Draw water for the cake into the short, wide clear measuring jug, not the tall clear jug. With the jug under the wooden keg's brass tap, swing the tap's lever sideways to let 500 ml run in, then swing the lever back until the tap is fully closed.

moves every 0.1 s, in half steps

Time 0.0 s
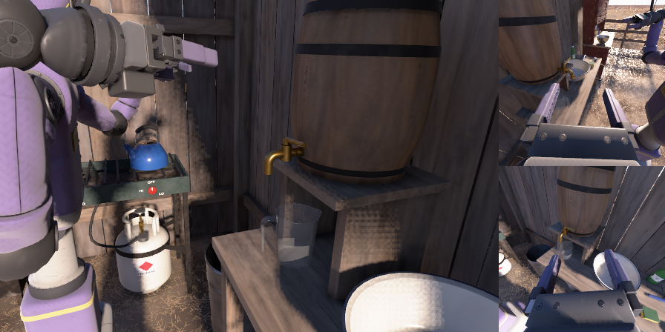C520 R482506352562516576577474442068e436551326 L450516481565510425424512436068e394557497

R497498501 L497500501
R497504501 L497504501
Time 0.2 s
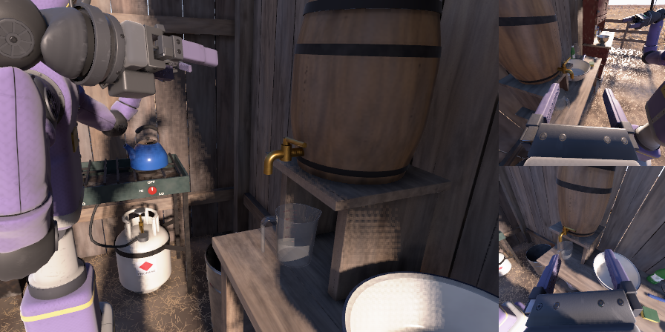C520 R482507352562516576578474442068e436551326 L450516481565510425424512436068e394557497

R497516501e504518502 L497516501e485510508
R496530500e505532503 L497530501e477522515
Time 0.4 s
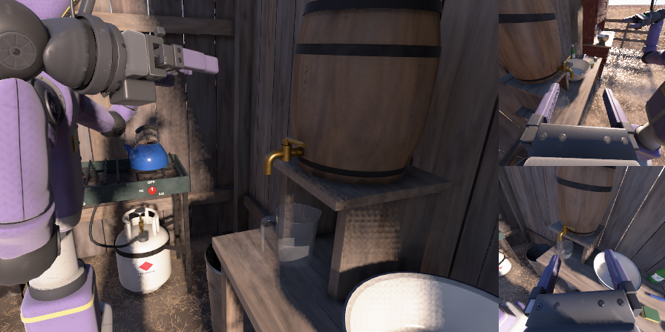C520 R482509352562516577578474442068e436553326 L451519481565510425424512436068e393558498

R497542501e505544503 L497544501e479534512
R497552501e504552506 L496552500e479540507
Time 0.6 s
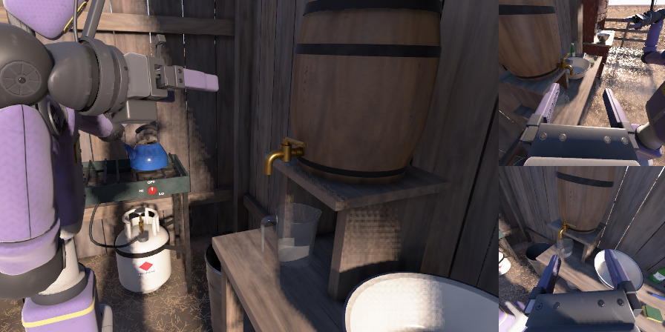C520 R482515352562516577578474442068e437558327 L451524481565510425424512436068e390562499

R497546501e504548504 L496546500e486538506
R497540501e504540502 L496540500e492536507
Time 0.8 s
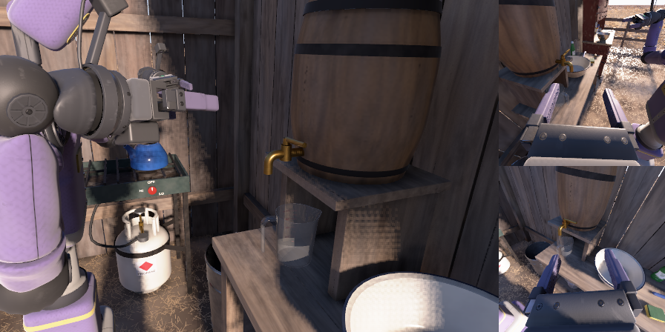C520 R482520352562516577577474442068e437564327 L450529481565510425424512436068e388567500

R498540499e504540502 L498540499e492534507
R496538498e505540503 L498538499e493534505
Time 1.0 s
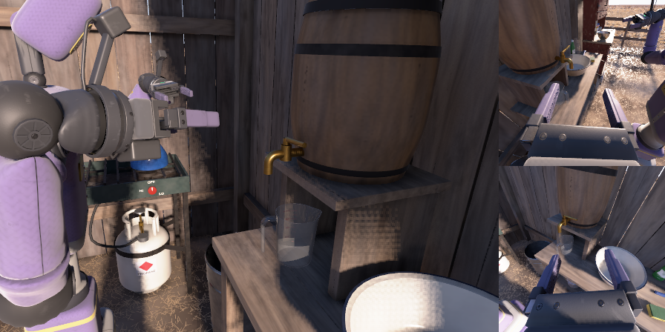C520 R482525352562516577578474442068e437568328 L451534481565510425424512436068e387571501

R496536500e506538501 L496536500e495532506
R496534500e504536500 L496536500e494532508
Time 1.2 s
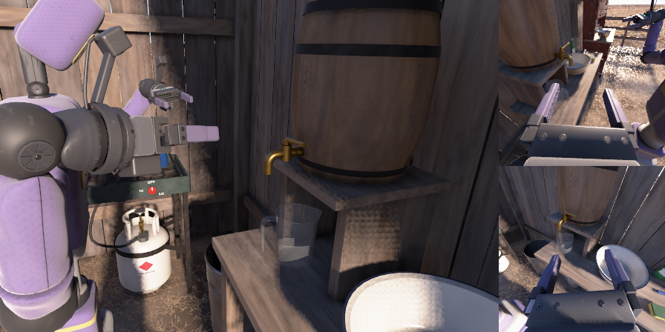C520 R482529352562516577578474442068e438573328 L450538481565510425424512436068e386574501

R496526500e506528496 L496526500e495526511
Re506516496 L496512500e496510509
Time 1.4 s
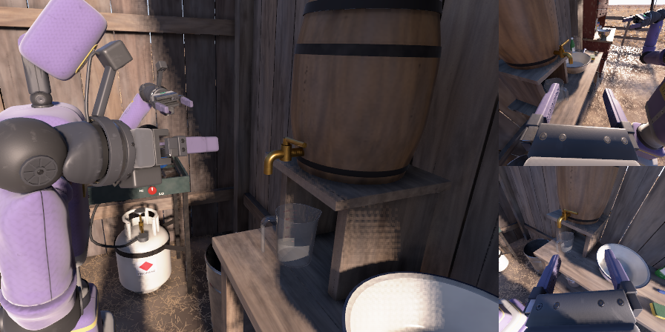C520 R482532352562516577578474442068e438576327 L450541481565510425424512436068e385577502

Le497500505
hold
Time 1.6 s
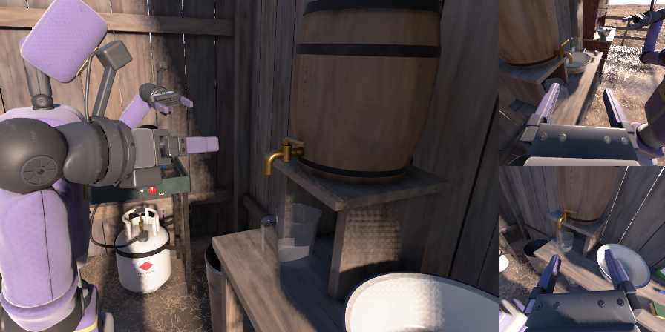C520 R482531352562516577578474442068e439576327 L450541481565510425424512436068e384577503

hold
hold
R499518511493496496500
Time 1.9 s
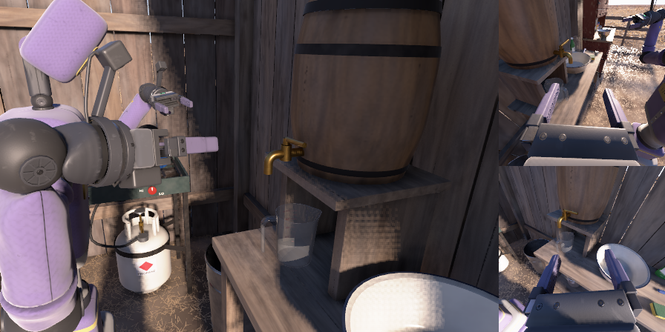C520 R482531352562516577578474442068e439576327 L450541481565510425424512436068e384577503

R502538523487492494500
R503556535480486490500
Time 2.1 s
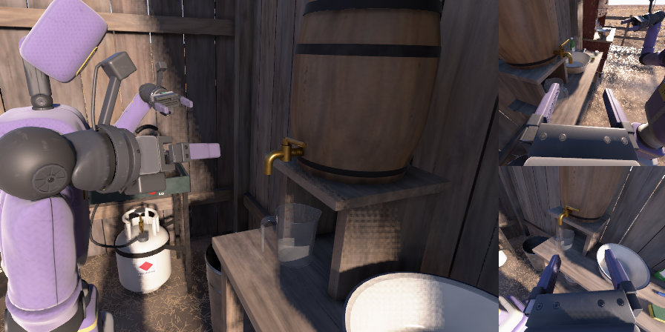C520 R482534354561518577578471445068e439579329 L450541481565510425424512436068e384578503

R503570544475482487496
R505576547473482487500
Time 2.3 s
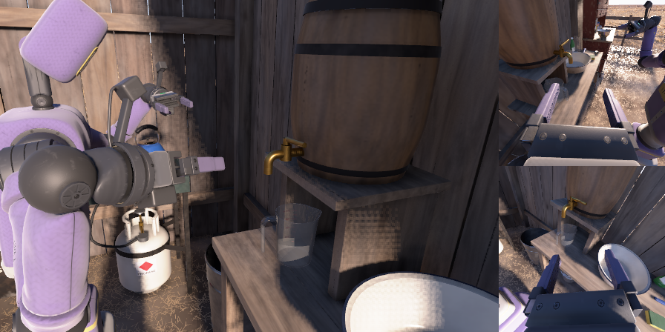C520 R483543360556523579580461454068e438584332 L450541481565510425424512436068e384578503

R504574549471482486495
R503572548471480486500
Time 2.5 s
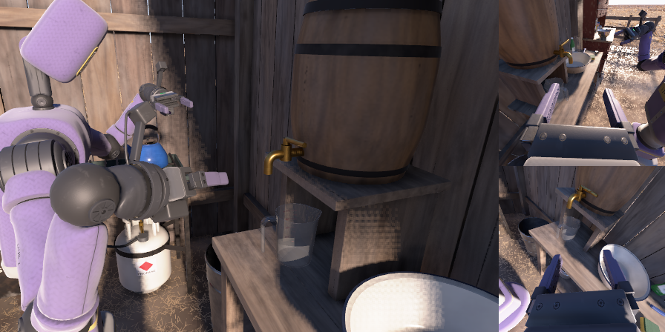C520 R484550364553527580580455462063e436588335 L450541481565510425424512436068e384578503

R504568547473480487500
R506566546471482486500
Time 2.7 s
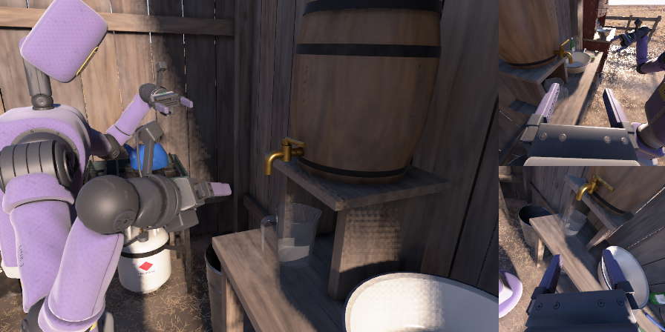C520 R485560371548534581580445476063e435592337 L450541481565510425424512436068e384578503

R506562546471482486497
R506556546471480486500
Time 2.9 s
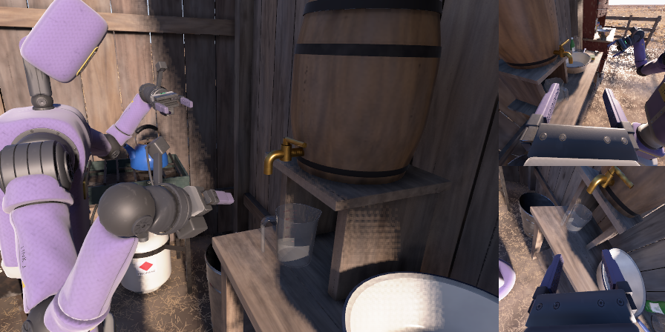C520 R486567376544541580578438488060e434594339 L450541481565510425424512436068e384578503

R506552546473482487500
R507548544473482487500
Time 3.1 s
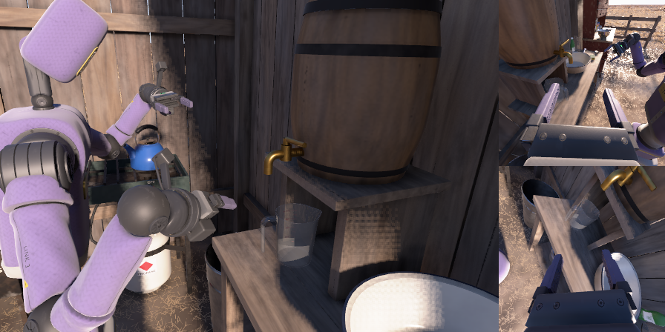C520 R487573381541547579575434501060e433595340 L450541481565510425424512436068e384578503

R507544544471482486497
R507542544471482486500
